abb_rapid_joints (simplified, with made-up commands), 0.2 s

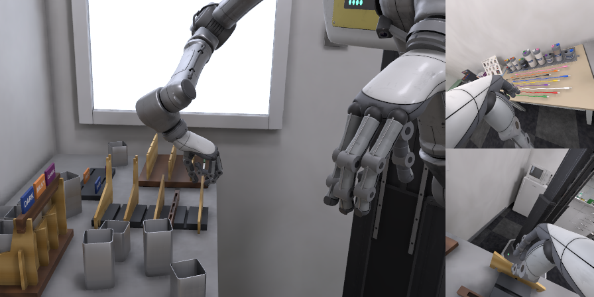R joints -13 62 -32 118 76 -88 -102, 181 -421 110, -14 -15 -98, -74 67 0, 15, tips 16 35 134, 26 67 136, 6 66 135, -11 43 71. L joints 7 -2 -17 144 -12 -115 11, 445 199 372, 0 0 -100, -100 0 0, 104, tips 9 10 133, 25 -112 135, 6 -113 135, -11 -113 131. Torso joints 923. Base. Camera 883 438 560, -63 -71 -31, -75 66 4
T_ROB_R: MoveAbsJ [-13.3,62.5,-31.7,118.2,76.4,-87.7,-102.3], v10, fine, tool0;
T_ROB_R: g_MoveTo 15.4;
T_ROB_R: Set_thumb [16.0,34.8,134.0];
T_ROB_R: Set_index [25.7,66.6,135.9];
T_ROB_R: Set_middle [6.4,66.1,135.3];
T_ROB_R: Set_ring [-10.7,43.3,71.1];
T_ROB_L: MoveAbsJ [7.4,-1.7,-16.9,143.9,-12.1,-115.3,10.6], v10, fine, tool0;
T_ROB_L: g_MoveTo 103.7;
T_ROB_L: Set_thumb [8.8,10.0,133.1];
T_ROB_L: Set_index [24.9,-112.4,134.9];
T_ROB_L: Set_middle [6.5,-112.6,135.3];
T_ROB_L: Set_ring [-11.4,-113.2,131.3];
Set_torso [923.2];
Set_base [0.0,0.0,0.0];

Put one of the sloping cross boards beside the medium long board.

T_ROB_R: MoveAbsJ [-13.0,62.2,-32.1,118.0,76.0,-87.9,-102.6], v20, fine, tool0;
T_ROB_R: Set_thumb [15.8,34.9,133.9];
T_ROB_R: Set_middle [6.4,65.4,135.3];
T_ROB_R: Set_ring [-10.7,43.7,70.6];
